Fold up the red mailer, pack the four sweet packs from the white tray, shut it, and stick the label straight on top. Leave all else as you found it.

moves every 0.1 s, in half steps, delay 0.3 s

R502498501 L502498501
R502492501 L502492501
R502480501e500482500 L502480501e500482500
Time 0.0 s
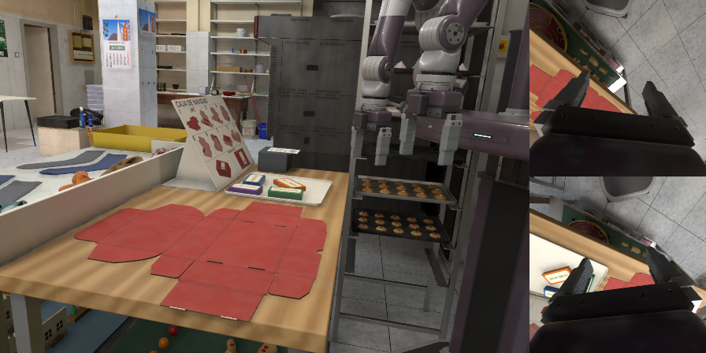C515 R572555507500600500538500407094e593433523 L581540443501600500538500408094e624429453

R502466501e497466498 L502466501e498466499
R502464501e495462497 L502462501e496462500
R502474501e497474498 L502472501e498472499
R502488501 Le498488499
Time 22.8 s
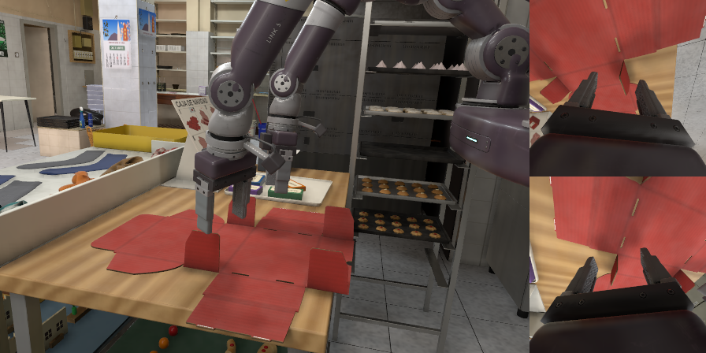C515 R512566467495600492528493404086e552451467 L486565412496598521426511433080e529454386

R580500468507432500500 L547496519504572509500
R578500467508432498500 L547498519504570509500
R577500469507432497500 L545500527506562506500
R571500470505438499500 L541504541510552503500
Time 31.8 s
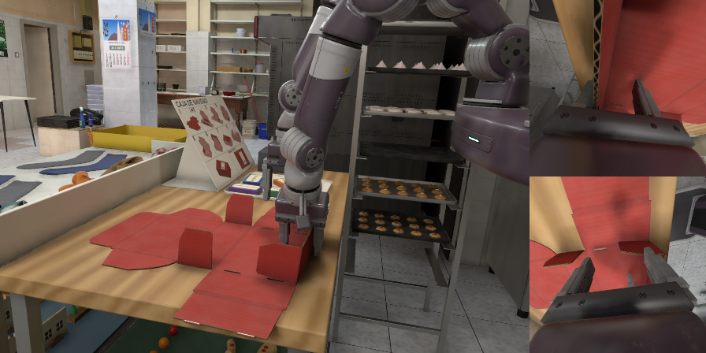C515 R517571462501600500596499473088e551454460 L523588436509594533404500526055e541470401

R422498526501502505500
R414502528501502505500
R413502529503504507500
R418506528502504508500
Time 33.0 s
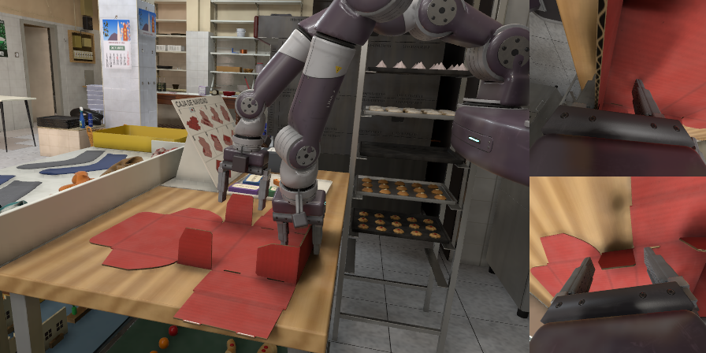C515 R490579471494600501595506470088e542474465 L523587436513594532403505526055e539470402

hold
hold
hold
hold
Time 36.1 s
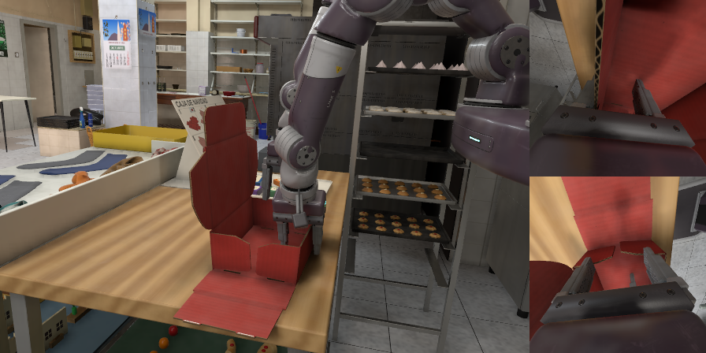C515 R516571462499600500595501470086e551454460 L523587436513594532404505526056e538470402

L500478500
L500440500499500495500
L493416491496502500500
L489416479492504505500
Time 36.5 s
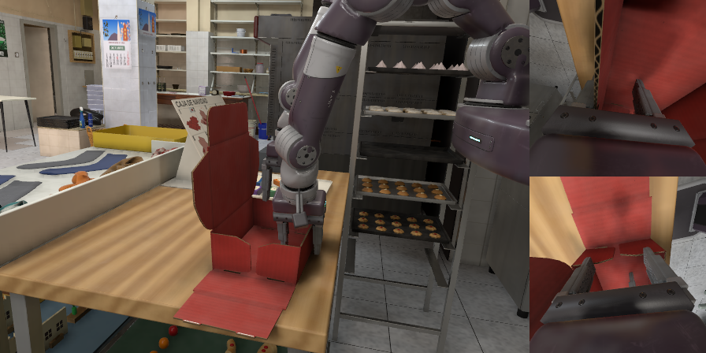C515 R516571461500600500596500471086e551455459 L523587436513594531404505526056e538470402

R512530500 L482422468487506511500
L479430462482506515500
L485456475488504509500
L493486491495502501500
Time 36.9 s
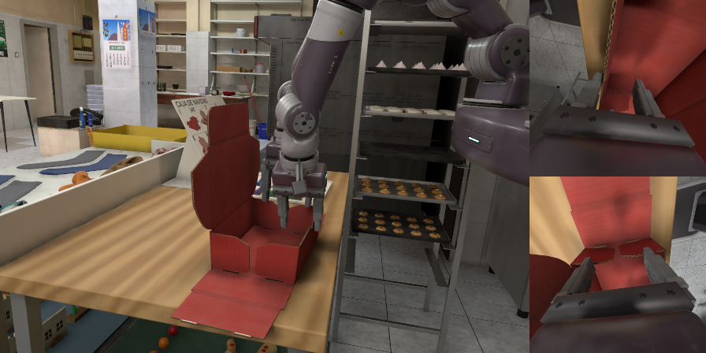C515 R516571460500600500596500471086e551455459 L522572434512595529404504527056e541456399

hold
hold
hold
hold
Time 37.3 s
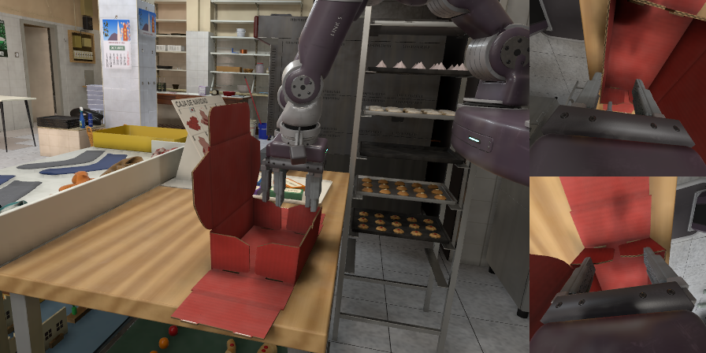C515 R516571460501600500596499471087e551455459 L519562428506598521404499530056e544446397

L499500502
hold
hold
L499500502
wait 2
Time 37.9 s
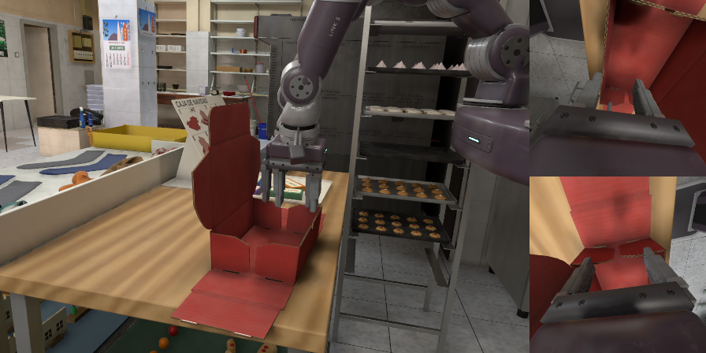C515 R516571460501600500596499471087e551455459 L519562429506598520405500530056e544446397

L482502468497472498460
L466504433493442496460
L459504420491434495462
L459504420489434496500
L460504423489432496500
L461504421490432497500
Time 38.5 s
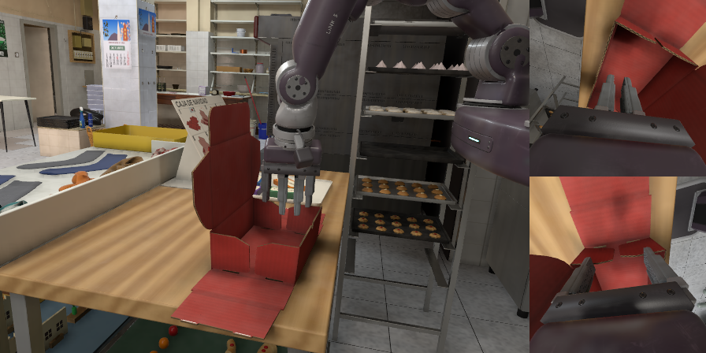C515 R516571460501600500596499471086e551455459 L514563419503598518400503502001e542446394

L462504419490432497500
L462504419490432494500
L461504421489432496500
L461504421489432496500
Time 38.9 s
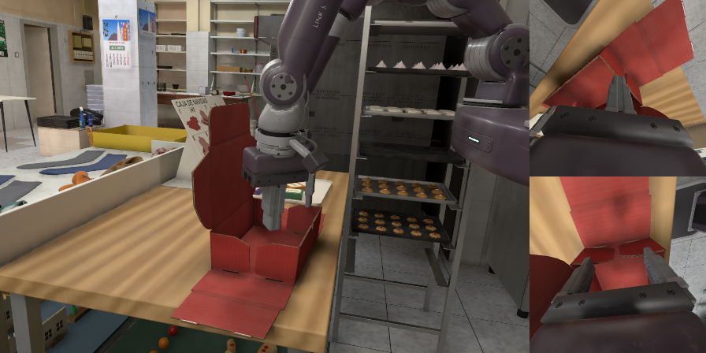C515 R516571460501600500596499471086e551455459 L505564402499599512412504453000e537445385

L461504421490432497500
L463508422490436497500
L469534435492460498500
L477560449
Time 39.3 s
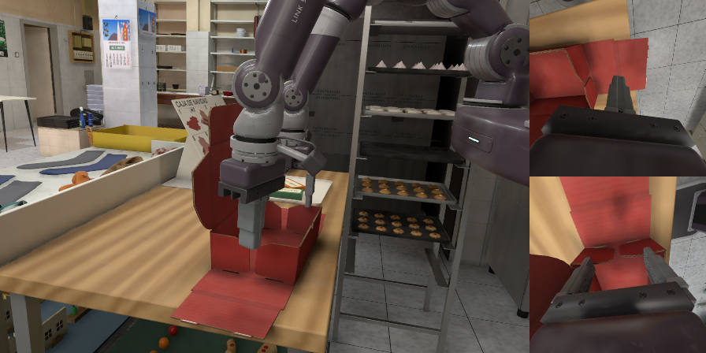C515 R516571460501600500596499470086e551455459 L496564384499600504447503415000e532447377

L481570458
L483568466
L491564483
L498558496
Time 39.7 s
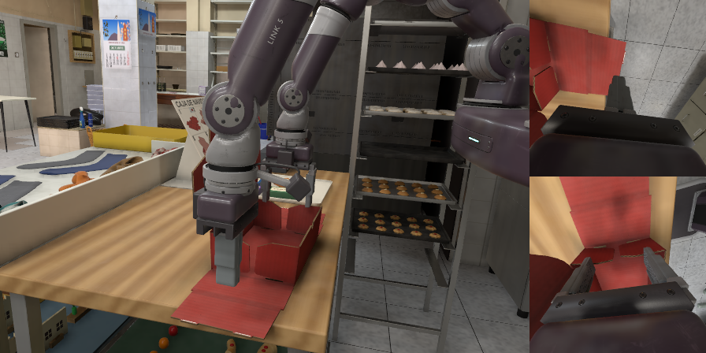C515 R516571460501600500596499470086e551455459 L490574371500600500469500405000e526455369

L501540503
L501522503
L501514503
L499512502
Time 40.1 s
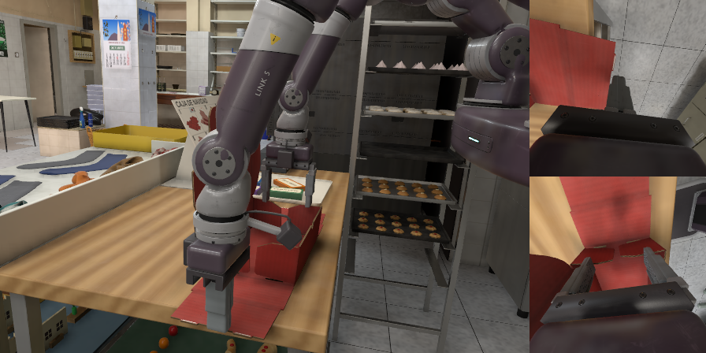C515 R516571460501600500596499470086e551455459 L488587367500600500469500405000e521468366

hold
hold
hold
hold
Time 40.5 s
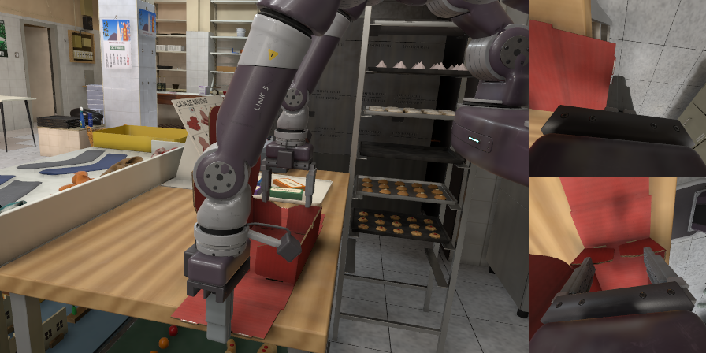C515 R516571460501600500596499470086e551455459 L488590367500600500469500405000e521471366

L499496506
L498492511
L500494512
L501498510
L500496507
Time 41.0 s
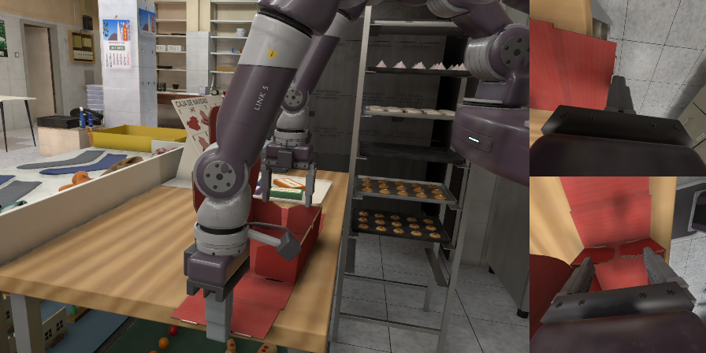C515 R516571460501600500596499470086e551455459 L488590368500600500469500405000e521471366

L502490508
L503476511
L504462516
L509452528
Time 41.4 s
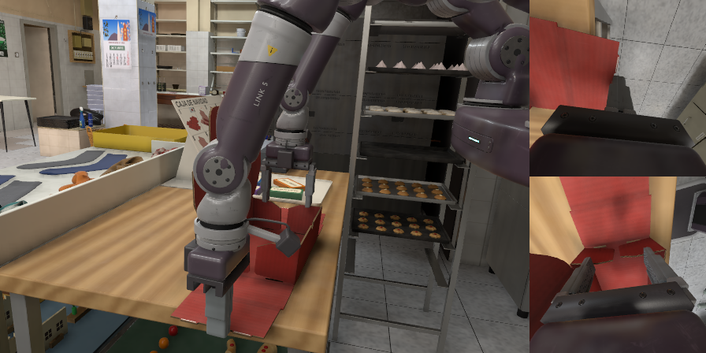C515 R516571460501600500596499470086e551455459 L488589368500600499469499405000e521470367

L511454532
L501492505
L492534474
L491552472
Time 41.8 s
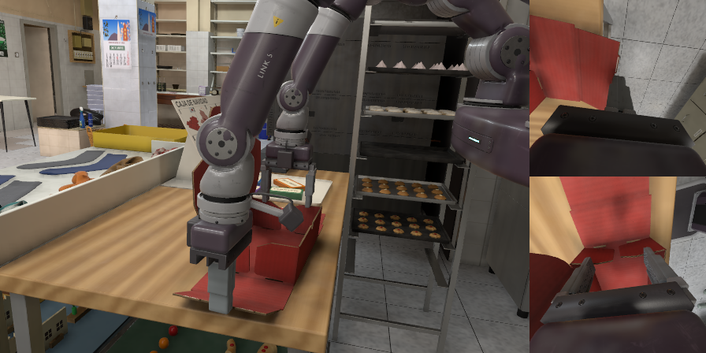C515 R516571460501600500596499470087e551455459 L488580371499600499469498405000e523463369

L497550486503500499500
L502530501508500498500
L505508515515500495500
L508490521526500492500
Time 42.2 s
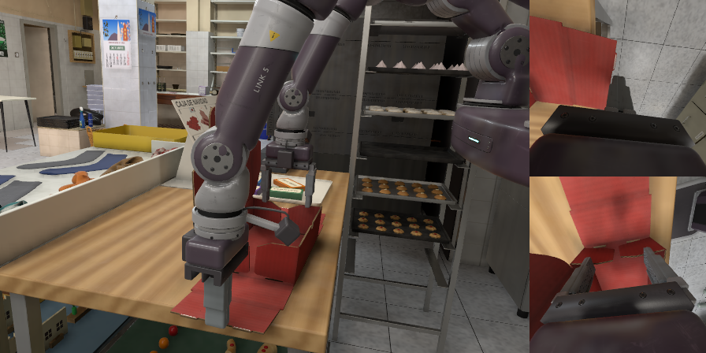C515 R516571460501600500596499470086e551455459 L487586367500600500469500405000e522467367

L508478526534500490500
L514468539537500489500
L519462551535502488500
L522470560525502489500
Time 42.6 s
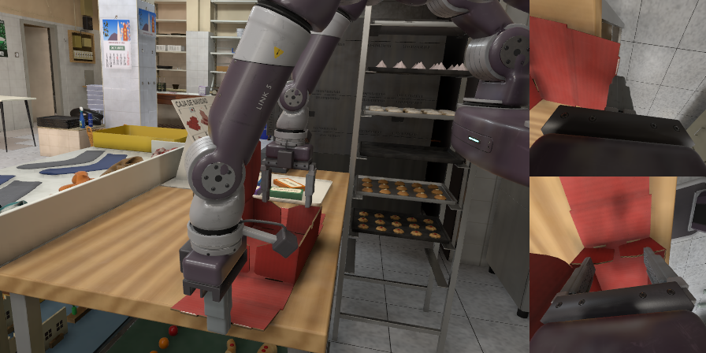C515 R516571460501600500596499470086e551455459 L488587370505599515469516406000e521471363

L524484565516500493500
L520498556
L515508541
L508524519498502499500
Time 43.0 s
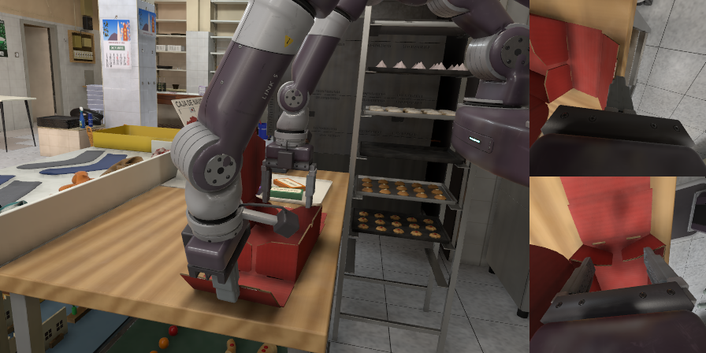C515 R516572460501600500596499471087e551455459 L491580379511593535471537412000e522468360

L505544508496500500500
L503552502484500504500
L496534495471500510500
L498516499468500511500
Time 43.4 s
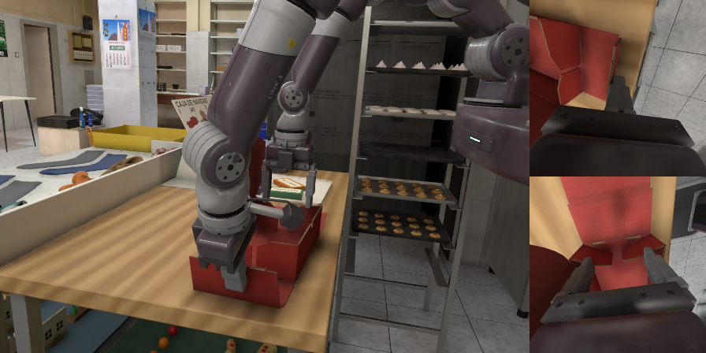C515 R516572460501600500596499470087e550455459 L493582385512593536471538412000e522468364

L501504505471500510500
L501488510
L503474511497500501500
L504460516508500498500
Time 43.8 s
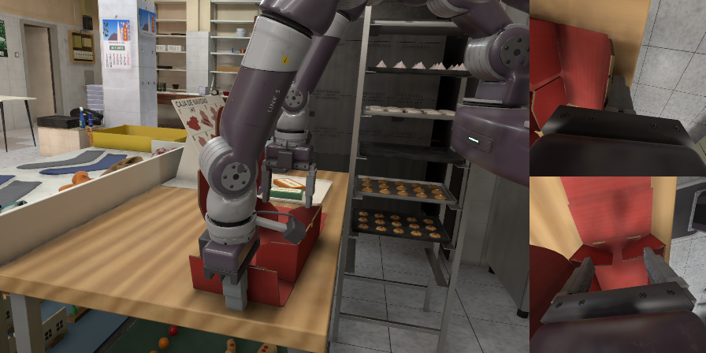C515 R516572460501600500596499471087e551455459 L493589385506598517469518407000e521471370

L508452526516500496500
L511454539520500493500
L515458546521500492500
L510462529521500492500
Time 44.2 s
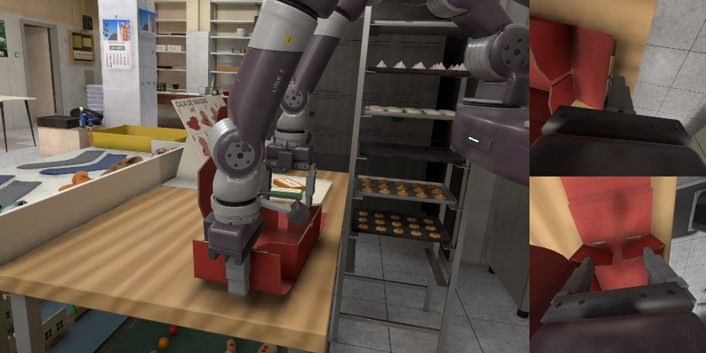C515 R516572460501600500596499471087e551455459 L494582387505598518469519407000e523466373

L503468507519500492500
L499468497515500495500
L499470502511500497500
L500482504
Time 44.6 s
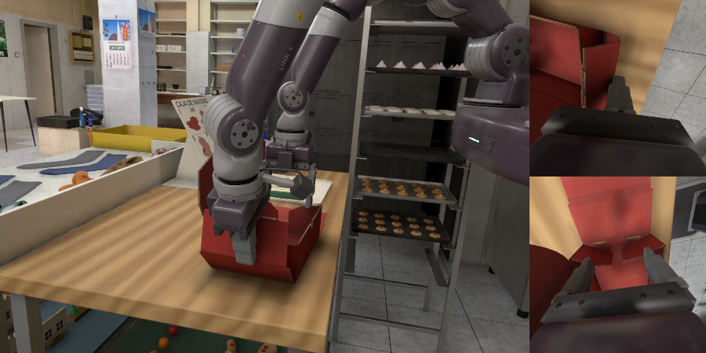C515 R516572460501600500596499470087e551455459 L496573393511594532470534411000e525460372

hold
hold
hold
hold
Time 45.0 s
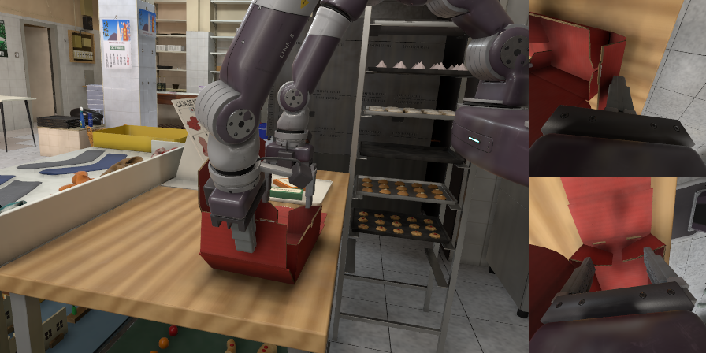C515 R516572460501600500596499470087e551455459 L496568393512592538471540413000e526457368

hold
L500500504
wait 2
L508502519506502494540
L516504535509504489540
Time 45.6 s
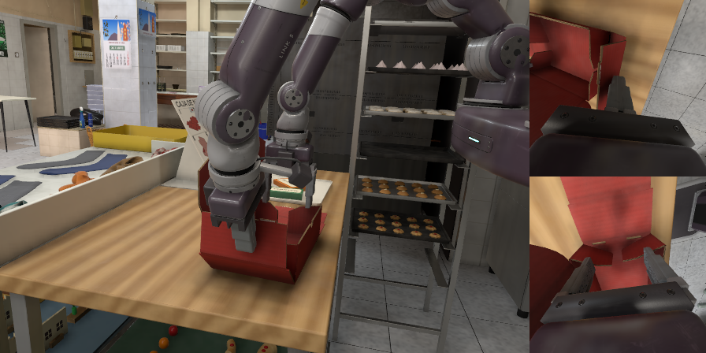C515 R516572460501600500596499470087e551455459 L496568393512592538471540413000e526457368

L524506545510506487540
L530506548509508485522
L531508549508508484500
L528510547505508484500
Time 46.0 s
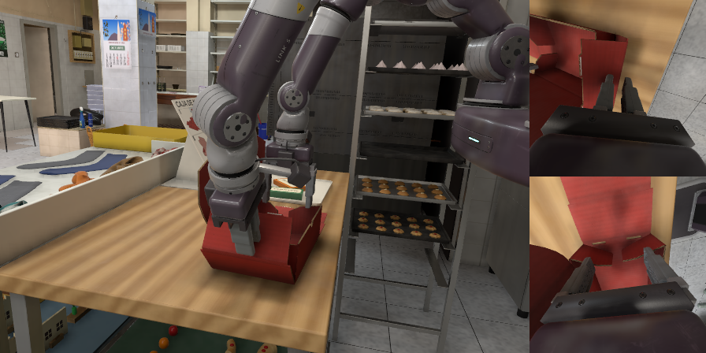C515 R516572460501600500596499470087e551455459 L497568397517590541472544415034e525459369

L529512545500508488500
L528516540492506490500
L527520525473508491500
L523524512456510492500
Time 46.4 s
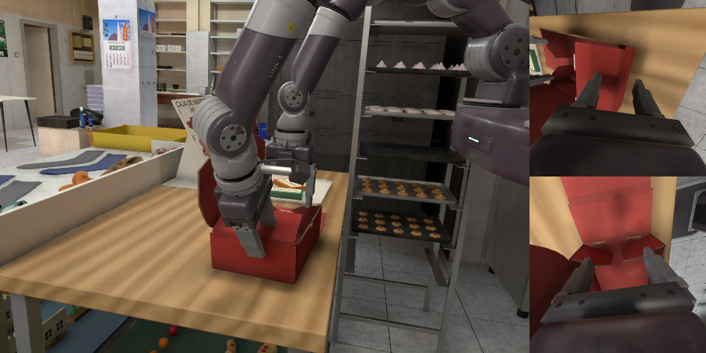C515 R516572460501600500596499470087e551455459 L503570407529585545472552419056e524463375

L519526504448508497500
L517528499447506499500
L512528491449504500500
L508530484454502503500
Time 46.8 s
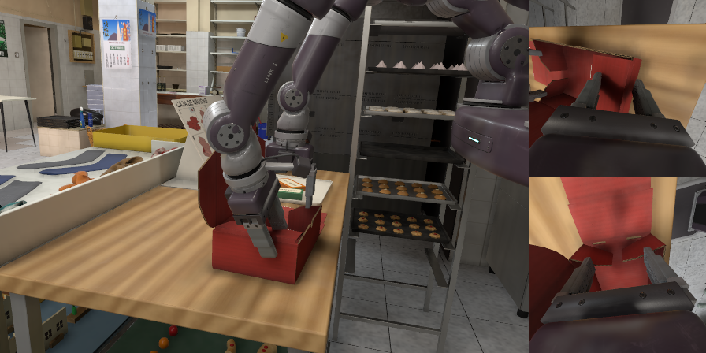C515 R516572460501600500596499470087e551455459 L509574412537589527471538412056e524465385

L504530477468500502500
L499528474484500504500
L497516482
L500506493497500501500
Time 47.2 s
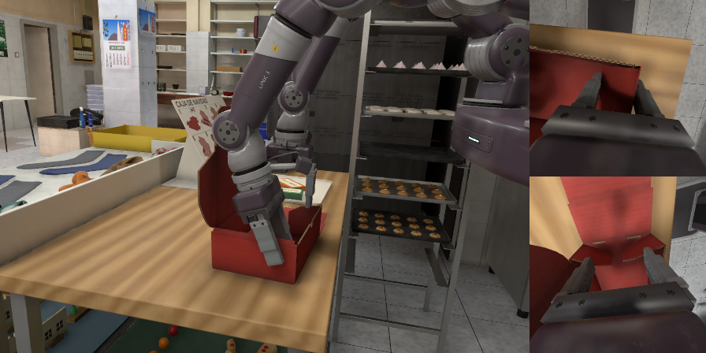C515 R516572460501600499596499470087e551455459 L512580410537592491468504405056e526471397

hold
hold
hold
L500502500500502500460
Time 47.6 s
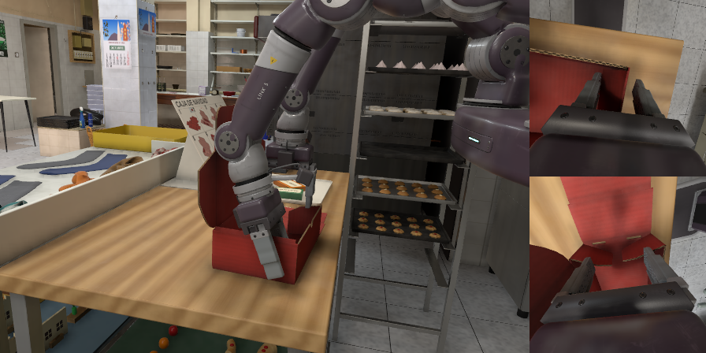C515 R516572460501600499596499470087e551455459 L511583406536592485468497405056e526474397

L500504500500502500460
L499504497497500501460
L499502495497500501481
L499502497
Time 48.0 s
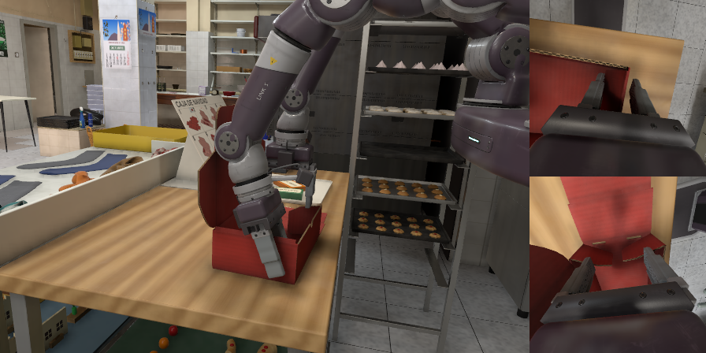C515 R516572460500600499596499470087e551455459 L511584406536592485468497405030e526474397

hold
hold
hold
hold
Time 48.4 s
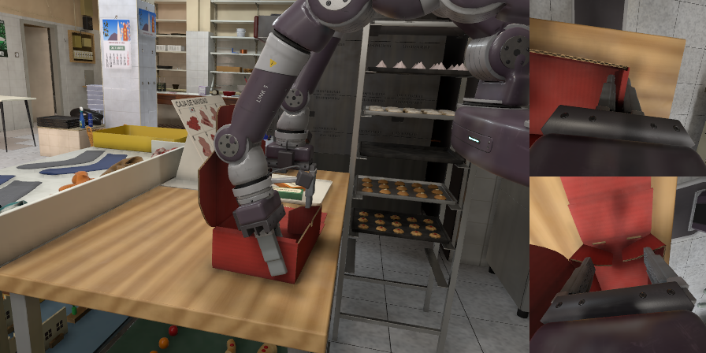C515 R516572460501600500596499470087e551455459 L511584406536592486468498405014e526475397

hold
L500506500496500500508
L500512500495500497500
L500516500494502494500
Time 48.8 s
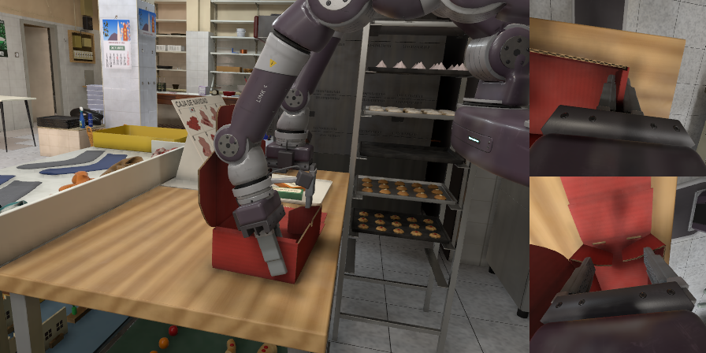C515 R516572460501600500596499470086e551455459 L511584406536592486468498405013e526475397

R510524503 L500524500494502494508
R510508503 L500526500494500494500
R510488503e502502501 L503526499e489532507
R503462502 L504522500494500490500
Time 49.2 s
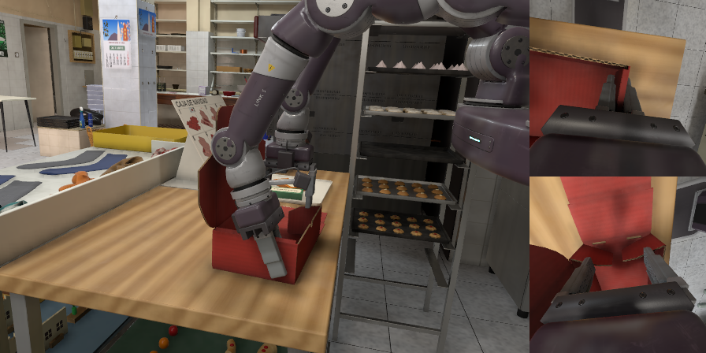C515 R516572460500600500596499470086e551455459 L511586406538591485468498405014e525477397

R497442501500500500500
R497462501
R497488501
hold
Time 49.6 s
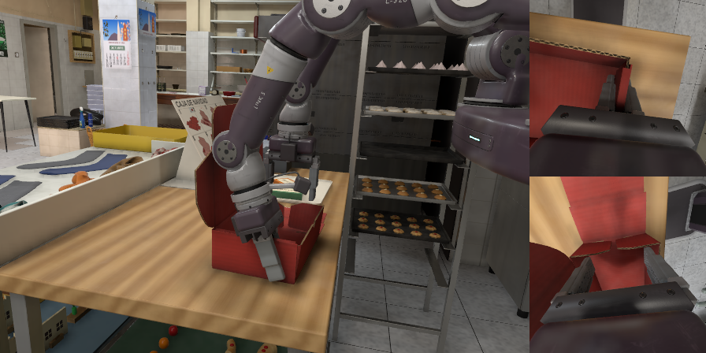C515 R518566460501600499595499470088e553452459 L511587406536592485468497405014e524477397

hold
hold
hold
R496502502
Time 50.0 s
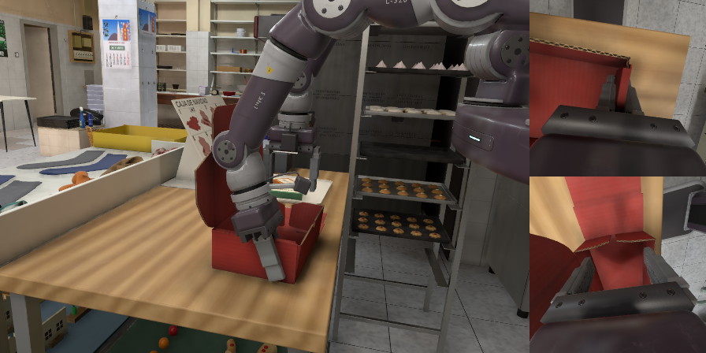C515 R518562460501600499595499470088e555448459 L511587406536592485468497405014e524477397

hold
hold
R497502501
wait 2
R506502522500530500460 L505516499493500489490
R516504544500560500460 L505514499
R519504553500568500460
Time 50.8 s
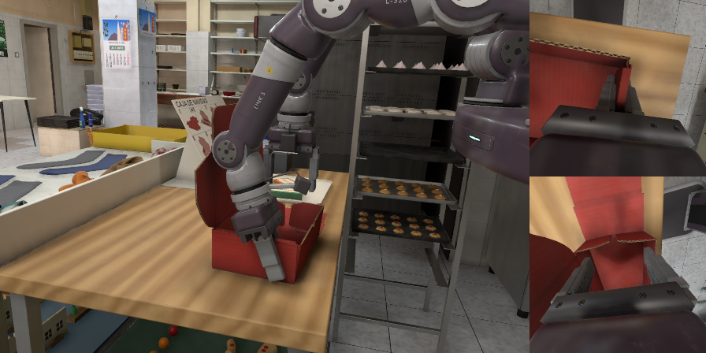C515 R517563460501600499595498470088e554448459 L511587406536592485468497405014e524477397

R518502552502568501460
R518504552502568501473
R520504552503570499500
R520504552503570499500
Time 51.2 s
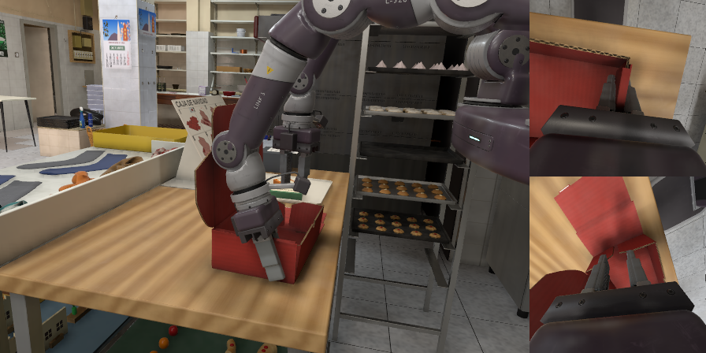C515 R520563468501600499579499439027e556447464 L510587406536592486468498405013e524477397

R519504551502568501500
R520504552502568501500
R520502552500568500500
R520502552500568500500
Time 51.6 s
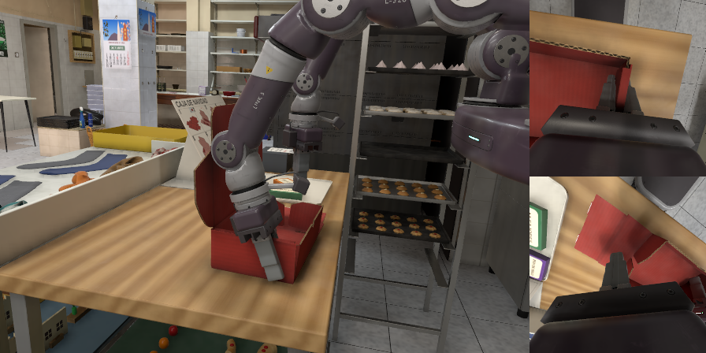C515 R525564479500600500536500407000e558447471 L510587406536592486468498405013e524477397

R519508551503564499500
R514534550503538499500
R510560550
R508570545500502500500
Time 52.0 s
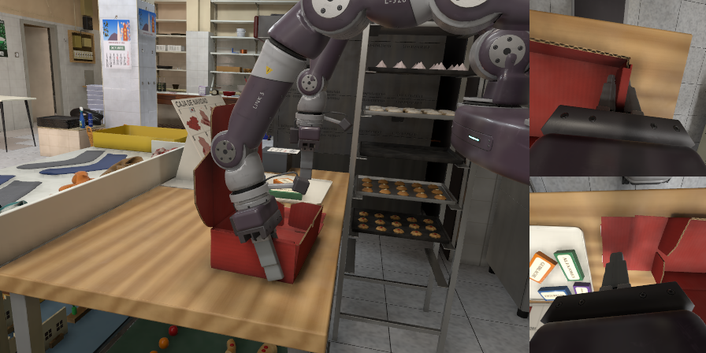C515 R530564491500600500484500401000e561447479 L510587406536592486468498405013e524477397

R507570535
R503566518
R500556504
R498538499
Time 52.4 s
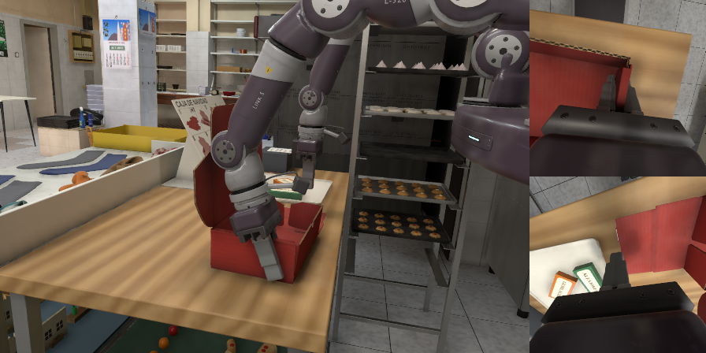C515 R533575502500600500467500406000e559456487 L510587406536592486468498405013e524477397

R499522497
R499516497
R498512499
R498508499
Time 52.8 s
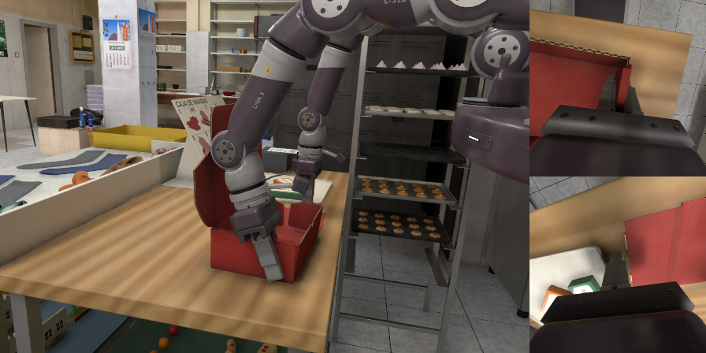C515 R533587504500600500467500406000e557467491 L510587406536592486468498405013e524477397

hold
hold
R492504498500498500500
R485502494500496500500
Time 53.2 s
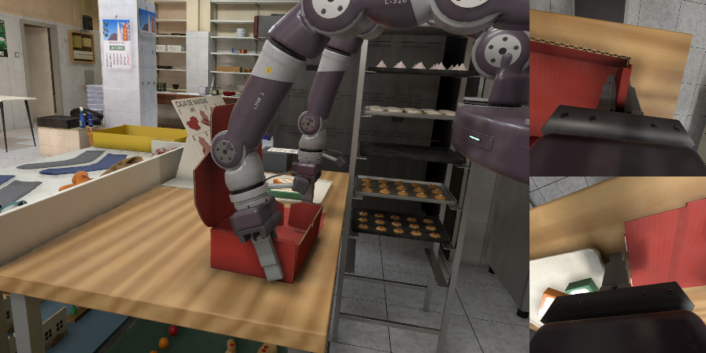C515 R533589504500600500467500406000e556468491 L510587406536592486468498405013e524478397

R485500491
R490500489
R494500490
hold
R498496496
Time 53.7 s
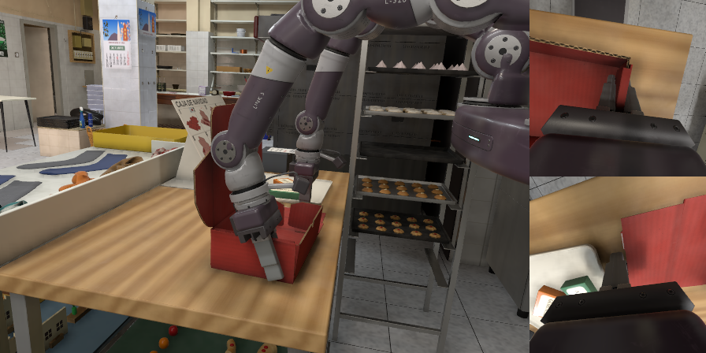C515 R531589503500600500469500405000e555469490 L510587406536592486468498405013e524477397

R499490495
R498476492
R497462486
R491452476
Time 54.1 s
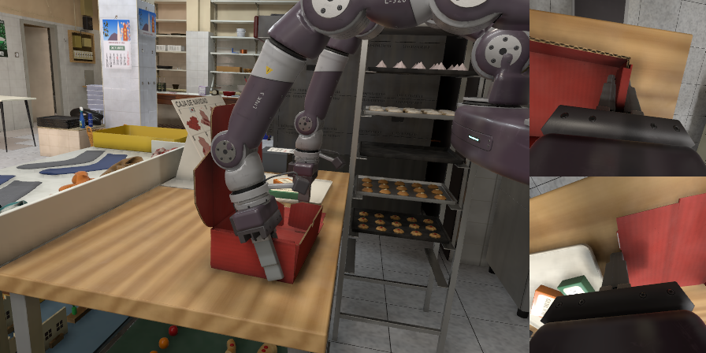C515 R531589502500600501469501405000e555468489 L510587406536592486468498405013e524477397

R490454471
R498490496
R508532526
R509552528
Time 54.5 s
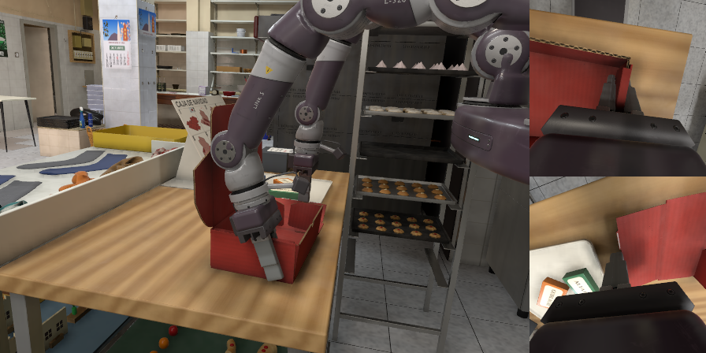C515 R530581500500600501469501405000e556461486 L510587406536592486468498405013e524477397

R504550516
R501530498493500503500
R498506487485500505500
R496488479474500508500
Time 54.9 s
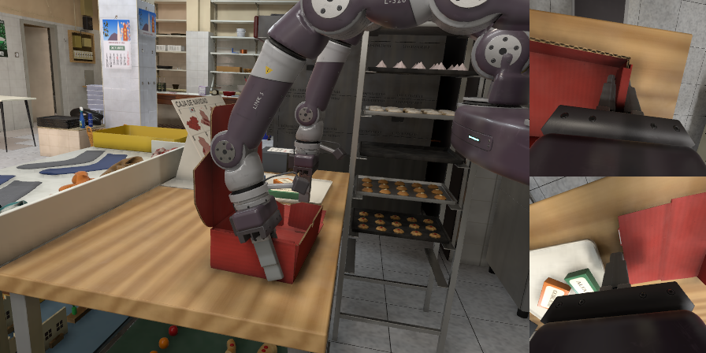C515 R531585503500600500469501405000e556465489 L510587406536592486468498405013e524477397

R493478473466500510500
R489468463462500512500
R488464451463500511500
R484470437473498507500
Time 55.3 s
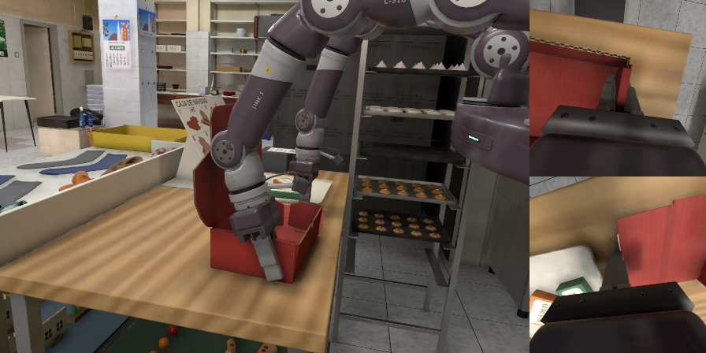C515 R531588501497599490469489406000e557468492 L510587406536592486468498405013e524477397

R480486428483496501500
R482496445493498500500
R489510461
R494530478500500500500
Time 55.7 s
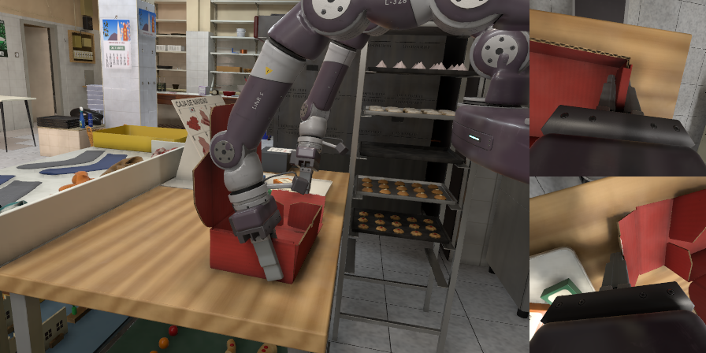C515 R528580493488594467470465411000e561465495 L510587406536592486469498405013e524478397

R499540497504500498500
R503538507516500493500
R503532507528500491500
R500522500532500489500
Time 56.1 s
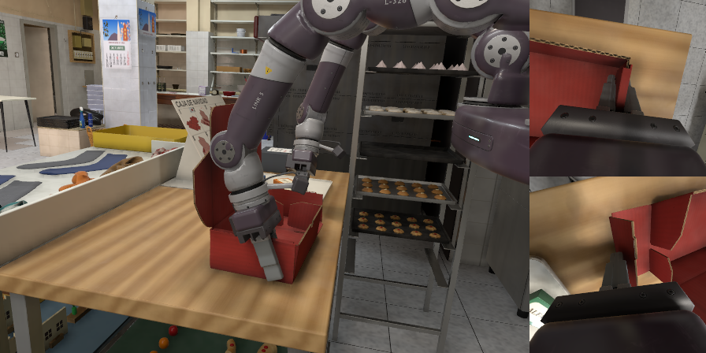C515 R525582485488593465471463412000e558467490 L510587406536592486469498405013e524478397

R499508495529500490500
R495490492
R496474491503500499500
R495462485491498504500
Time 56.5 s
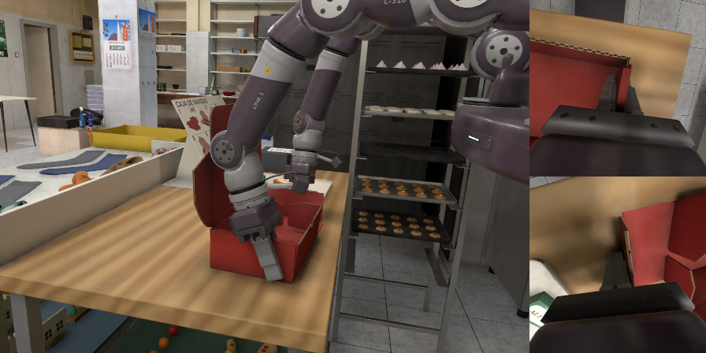C515 R526588486494598481469480407000e554469486 L510587406536592486469498405013e524477397

R492454474483498506500
R487454460480500507500
R485458451478500506500
R490466466478500506500
